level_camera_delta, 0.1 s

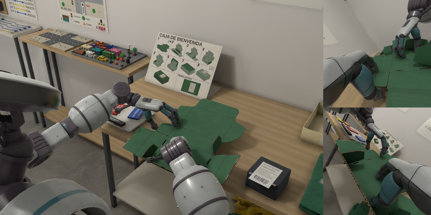R 68 876 1010, 18 95 24, 8 -26 96, 67, tips 21 14 153, 30 101 155, 6 102 154. L 9 849 1225, 51 85 -15, -81 53 23, 72, tips 21 -12 153, 30 -104 154, 6 -104 154. Base. Camera 898, -1 52 85, 100 1 0

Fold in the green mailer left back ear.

R501503502497500502499t501500500i499501500m500500500 L513488491501500501501t500500500i500499500m500501500 B500500500
